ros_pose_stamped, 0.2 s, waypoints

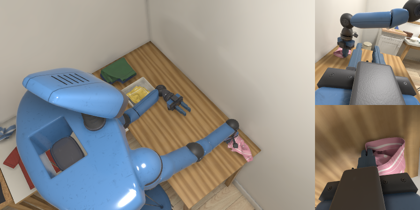R 676 -187 814, 7 -2 -100, 97 -23 7, 2. L 527 51 1020, 11 -99 7, -99 -11 0, 29. Base. Camera -26 -515 2378, 28 44 -85, 80 -60 -5
right_pose: {position: {x: 0.6755, y: -0.1873, z: 0.8143}, orientation: {x: 0.785, y: 0.618, z: 0.022, w: 0.028}}
right_gripper: {position: 0.0025}
left_pose: {position: {x: 0.5272, y: 0.0505, z: 1.0196}, orientation: {x: 0.507, y: -0.457, z: 0.545, w: 0.487}}
left_gripper: {position: 0.0287}
base: {forward: 0.0000, left: 0.0000, turn_left: 0.000}

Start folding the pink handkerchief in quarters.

right_pose: {position: {x: 0.6772, y: -0.1884, z: 0.8120}, orientation: {x: 0.786, y: 0.618, z: 0.021, w: 0.026}}
right_gripper: {position: 0.0048}
left_pose: {position: {x: 0.5277, y: 0.0506, z: 1.0192}, orientation: {x: 0.507, y: -0.457, z: 0.545, w: 0.487}}
base: {forward: 0.0000, left: -0.0001, turn_left: 0.000}
